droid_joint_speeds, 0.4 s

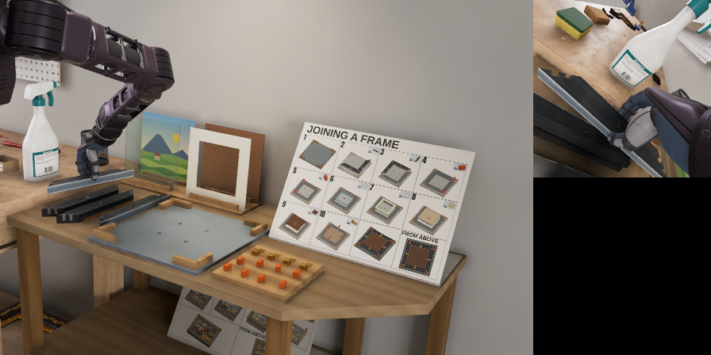R joints 73 20 -114 73 96 -22 -21, 521 14 63, 1 -1 -100, 38 92 -1, 31, tips 13 18 104, 17 62 105, 3 62 105, -11 61 102, -23 59 92. Torso joints 831. Base. Camera -920 -857 585, 92 24 -29, 27 -96 6

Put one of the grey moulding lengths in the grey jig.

[-0.51, 0.79, 0.62, 1.02, -2.23, -0.58, 2.10, 0.79, -0.003, 0.001, 0.003, 0.000, 0.000, 0.000, 0.000, 0.000, 0.000, 0.000, 0.000, 0.000, 0.000, 0.000, 0.000, 0.001, 0.000, 0.000, 0.000]
